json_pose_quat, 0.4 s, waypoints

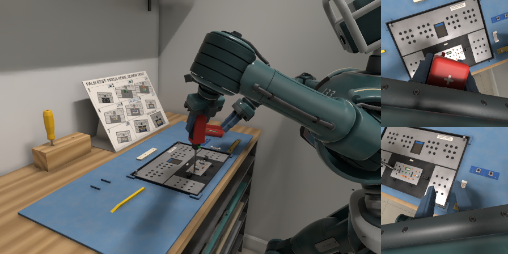R 436 -170 122, 57 32 -75, 49 -87 0, 34. L 473 39 179, 35 -25 -90, -53 -85 2, 43. Base. Camera 165 786 458, 38 -86 -33, -91 -42 5
{"right": {"position": [0.436, -0.170, 0.122], "rotation": [0.088, -0.906, -0.236, -0.339], "gripper": 0.034}, "left": {"position": [0.473, 0.039, 0.179], "rotation": [0.072, 0.938, -0.268, 0.209], "gripper": 0.043}, "base": [0.000, 0.000, 0.000]}

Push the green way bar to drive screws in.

{"right": {"position": [0.437, -0.170, 0.123], "rotation": [0.090, -0.905, -0.238, -0.341]}, "left": {"position": [0.473, 0.039, 0.171], "rotation": [0.077, 0.936, -0.275, 0.206], "gripper": 0.032}}
